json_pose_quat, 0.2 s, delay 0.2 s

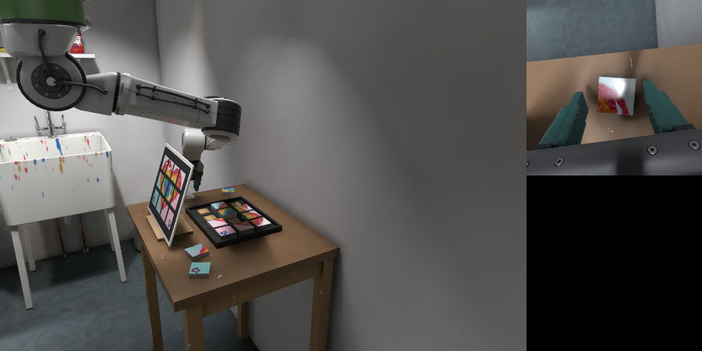R 838 186 48, 13 35 -93, 93 -37 -1, 69. Base. Camera -34 -734 525, 79 52 -32, 55 -84 1
{"arm": {"position": [0.838, 0.186, 0.048], "rotation": [0.110, -0.814, -0.548, -0.156], "gripper": 0.069}, "base": [0.000, 0.000, 0.000]}

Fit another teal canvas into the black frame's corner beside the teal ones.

{"arm": {"position": [0.838, 0.186, 0.039], "rotation": [0.109, -0.817, -0.545, -0.154]}}
